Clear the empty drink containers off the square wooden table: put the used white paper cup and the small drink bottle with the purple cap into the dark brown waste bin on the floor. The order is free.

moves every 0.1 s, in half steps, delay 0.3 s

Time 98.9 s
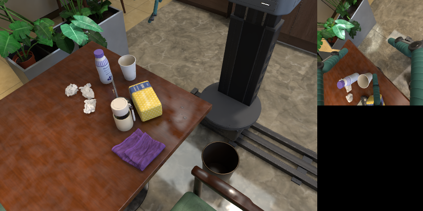C550 R477647520465581547577496563128e526538508

hold
R489506492495496504500
R472516478489488509500
R457526467484482513500
R448528459481478516500
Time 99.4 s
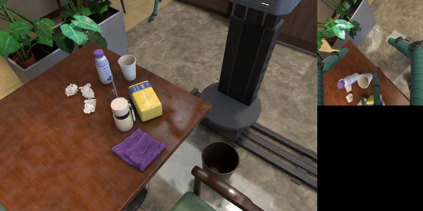C550 R477647520465581547577496563128e526538508

R446528452480474518500
R445528447480474518500
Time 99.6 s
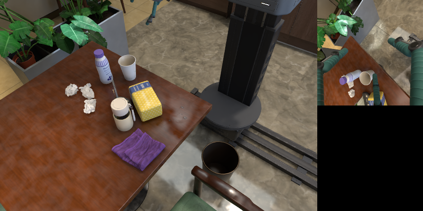C550 R473650517459582541574503568128e526539508

R444524444483474520500
R442520440487474522500
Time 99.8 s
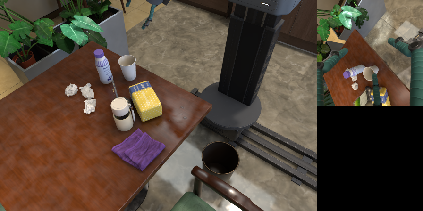C550 R467653513451581532567512573128e525541509

R439516433488472524500
R437514429490472525500
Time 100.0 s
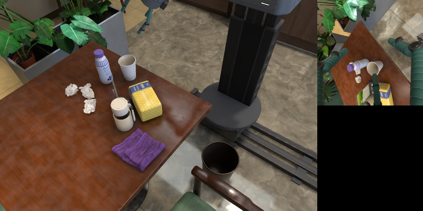C550 R463656508445580524561519577128e524544511

R435512428493472527500
R433512429496472527500
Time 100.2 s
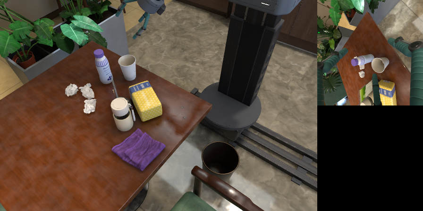C550 R455659500435575512549529582128e523549511

R433512431497474525500
R439510440497478522500
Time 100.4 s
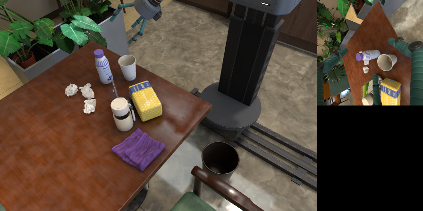C550 R448660493428569504538535585128e522555510

R458506459497484518500
Re498528506
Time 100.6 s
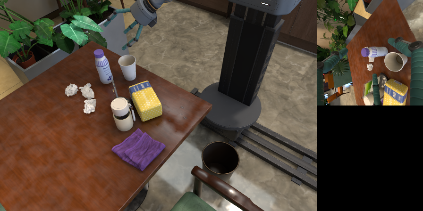C550 R441662485422562496526539588128e520562509

R496498495
R500498500
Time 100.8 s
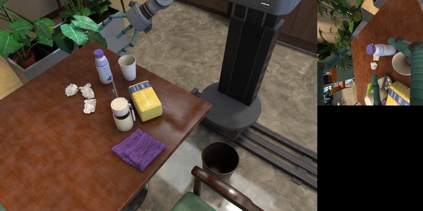C550 R436663480419558491519541589128e517568507

hold
hold
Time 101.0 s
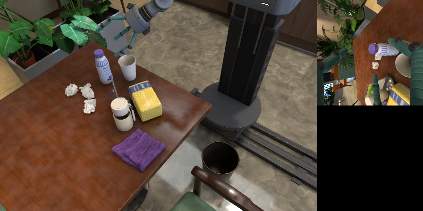C550 R434664478417555488515541590128e517571508

R474516499500498500464
R448532498500496500500
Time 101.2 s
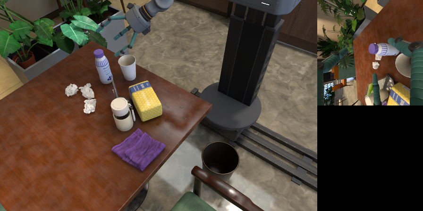C550 R434663478417555488514542590128e517572508

R431546494500496500500
R428548491500496500500
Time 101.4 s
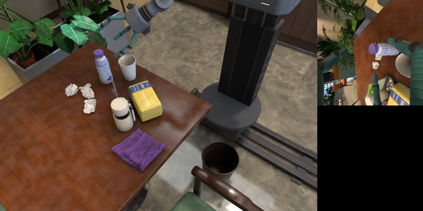C550 R433664478417555487514542590128e517572508

R442538492
R460526494
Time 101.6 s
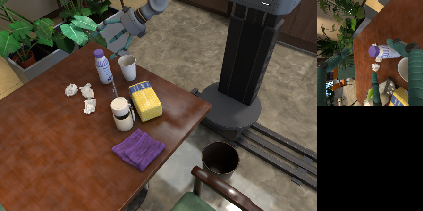C550 R427668477417555486513542590117e513576508

R481512496
R494504498
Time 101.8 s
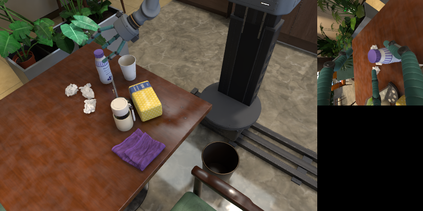C550 R421672477418555486512542590104e508582508

hold
hold
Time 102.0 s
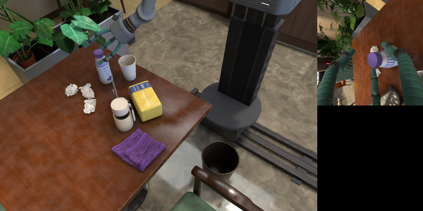C550 R416675476418555485512542590092e505587508

R500500500500500500460
R500500500500500500460
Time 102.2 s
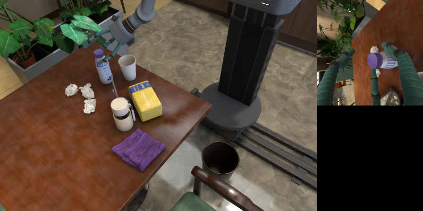C550 R415676476418555485512542590092e505587508

R500500500500500500460
R500498500500500500460
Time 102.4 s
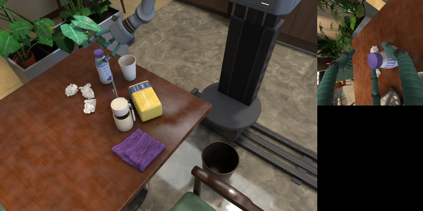C550 R415676476418555485511542590092e505587508

R500500500500500500465
R500500500
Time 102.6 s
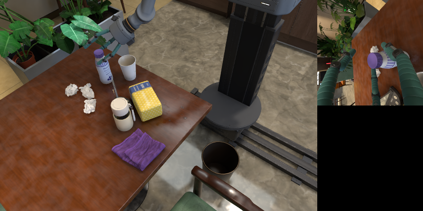C550 R415676476418555485512542590089e505587508

hold
hold
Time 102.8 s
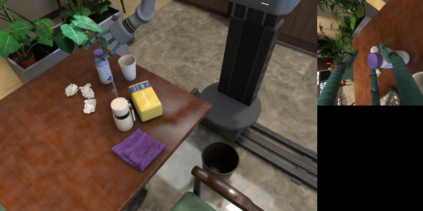C550 R415676476418555485511542590069e505587508

hold
hold
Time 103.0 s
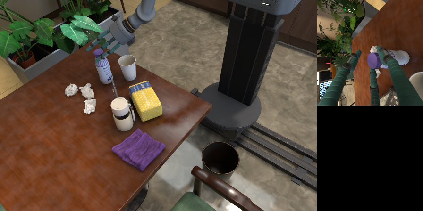C550 R415676476418555485511542590051e505587508

R500496500500500500496
R506474495500498500500
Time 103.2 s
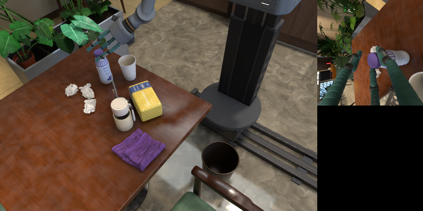C550 R415676476418555485512542590049e505587508

R512446489502496501500
R516422474505494503500
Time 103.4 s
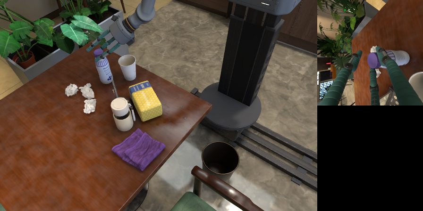C550 R415676476418555485512542590049e505587508

R515408454507488505500
R512406440508484506500
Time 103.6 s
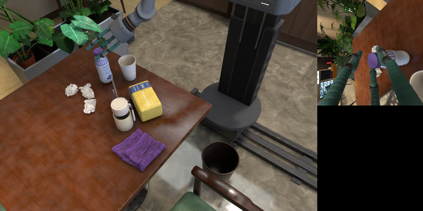C550 R416673475418555485511542590049e505585508

R509408435509484509500
R506412431509482509500
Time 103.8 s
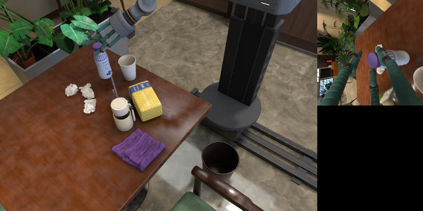C550 R418662472417553483507540591049e508579508

R504414427510480510500
R502416423510480510500
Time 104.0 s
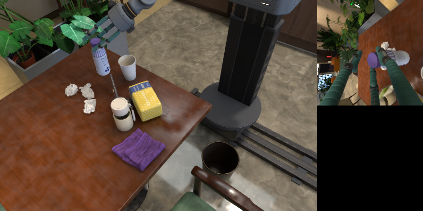C550 R419652465417552479500537593049e510571506

R503418419510480510500
R508422418510478510500
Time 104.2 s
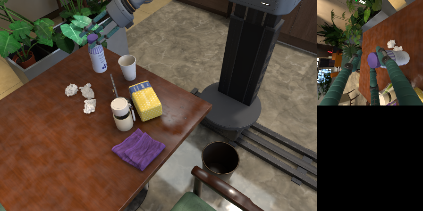C550 R420642457417550475492534594049e512565504

R517428417510478510500
R533440414510476510500
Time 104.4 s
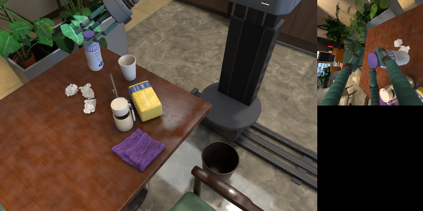C550 R420633449418548471484529594049e514560502

R553458413510474507500
R572480418509474504500
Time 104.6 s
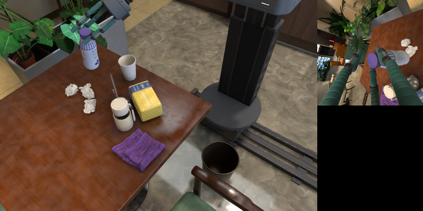C550 R421625439419547465475525593049e515556499

R583496426510476502500
R589508435509478501500
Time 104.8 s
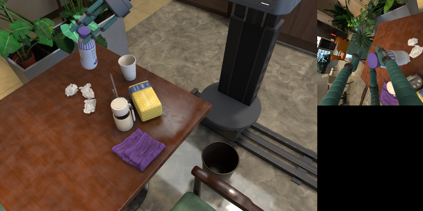C550 R426619430421546460465520592049e517553497

R594520439508480499500
R595528444509480497500
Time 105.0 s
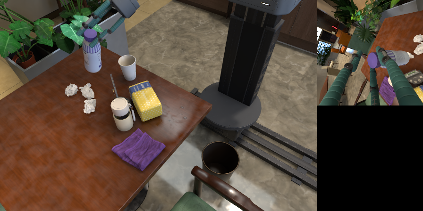C550 R432618423424547455458517589049e521550494

R597532448509482497500
R596536453508484496500
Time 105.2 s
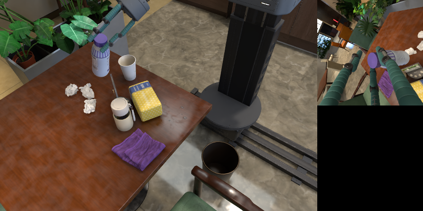C550 R444619414428548450449513585049e524549492

R599540457508484496500
R596544460508484496500
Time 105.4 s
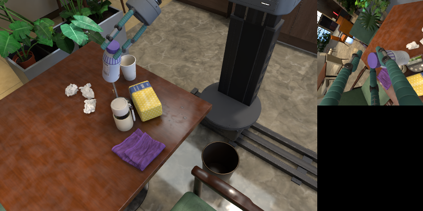C550 R455622409432550447443510582049e528548489

R598546461508484496500
R597546463506486495500
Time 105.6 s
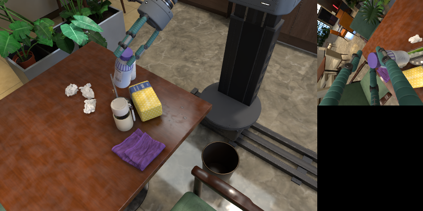C550 R466626404436553444439509579049e532548486

R598548464506486495500
R597548465506486495500
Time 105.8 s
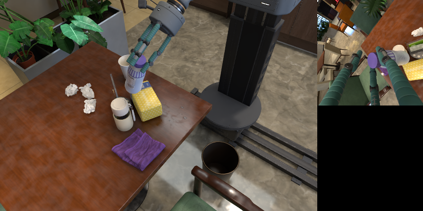C550 R474630401439555443435508576049e535549483

R598550468506486495500
R595550472506488495500
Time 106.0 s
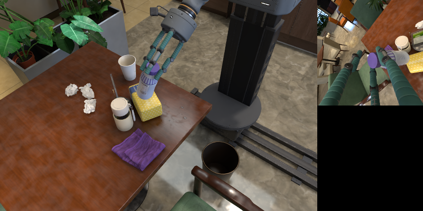C550 R487636396444558440431507572049e539550480

R597552470506488495500
R597552470506488495500
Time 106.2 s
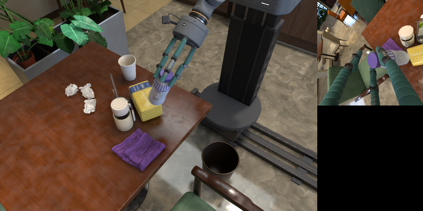C550 R498641392448560439427507568049e543551476

R595552472506488495500
R596554474506488495500
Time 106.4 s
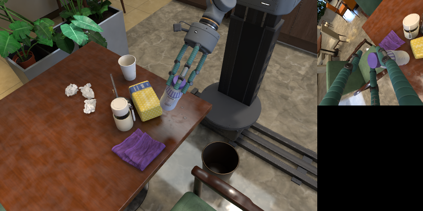C550 R509647389452562438424507565049e547553472

R598556475506488495500
R598556475505488493500
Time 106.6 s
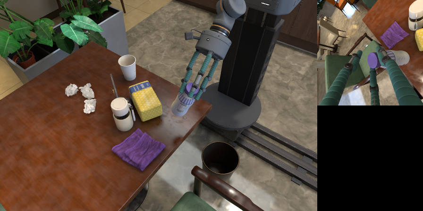C550 R517651387455564438422507563049e551556468

R593554475505488493500
R586548477503490495500
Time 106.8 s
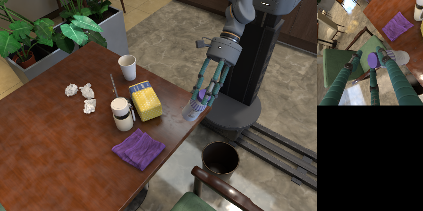C550 R530659383460567437419507558049e556559464

R573542483505492496500
R543524491
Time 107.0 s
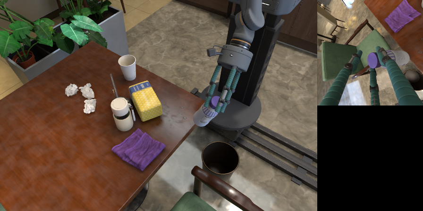C550 R540665381464569437417507555049e561563459

R512508496501498498500
hold
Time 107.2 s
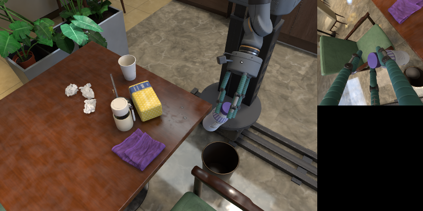C550 R550670378467570437415508552049e566566456

hold
hold
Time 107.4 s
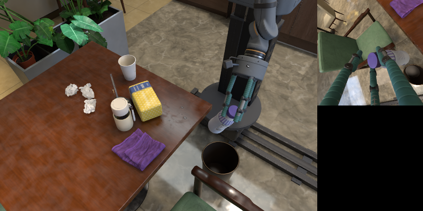C550 R553672377468571437415508552049e569568453

hold
hold
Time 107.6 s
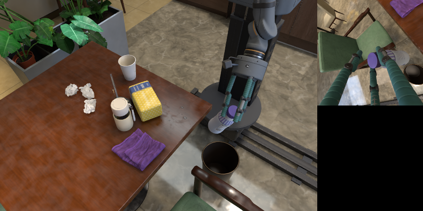C550 R553672378469571437415508551049e569568453

R502498501
hold
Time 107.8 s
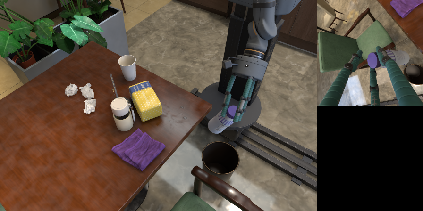C550 R553672377469571437415508551049e569568454

hold
hold
